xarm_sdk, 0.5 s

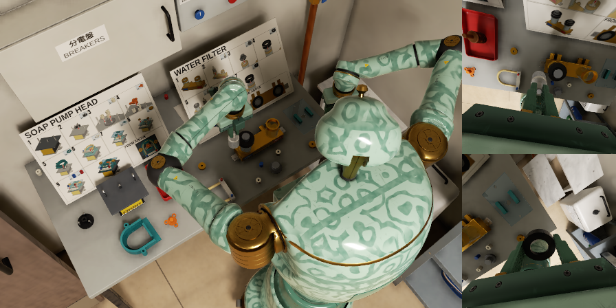R 383 -288 140, -2 0 -100, -31 -95 0, 56. L 455 68 202, 0 1 -100, 0 -100 -1, 10. Base. Camera -229 424 1502, 42 -21 -88, -49 -87 -2
right.set_servo_cartesian([382.5, -288.3, 139.9, 179.7, 0.8, -18.1])
right.set_gripper_position(434)
left.set_servo_cartesian([455.2, 67.6, 202.4, -179.3, 0.3, 0.0])
left.set_gripper_position(81)
base.move(0.0, 0.0, 0.0)

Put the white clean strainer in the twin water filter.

right.set_servo_cartesian([382.3, -288.2, 139.8, 179.8, 0.8, -18.1])
right.set_gripper_position(357)
left.set_servo_cartesian([472.0, -54.5, 198.9, -179.8, -0.1, 0.0])
left.set_gripper_position(3)
base.move(0.2, -0.2, 0.0)
